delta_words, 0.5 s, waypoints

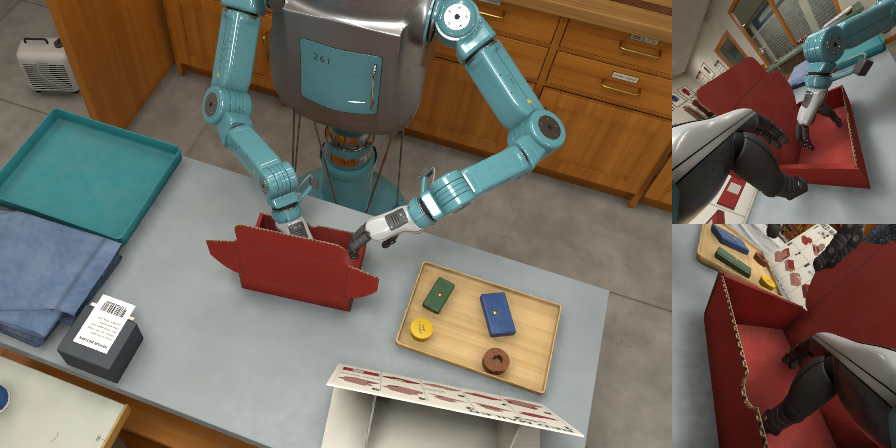R -28 1320 799, 2 100 -4, 42 -4 -91, 87, tips 14 -6 124, 21 96 125, 4 96 126. L 110 1191 772, -22 97 4, 91 19 37, 58, tips 15 -11 125, 21 -84 125, 4 -84 125. Base. Camera 1337, 3 82 57, 100 -3 0

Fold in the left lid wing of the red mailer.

R left 2 down 16 away 2 tipaway 0 close 14t502507501i500500500m500500500 L right 22 up 12 near 24 tipaway 16 ccw 33 tipleft 16 open 2t500502500i500499499m500501500 B500500500
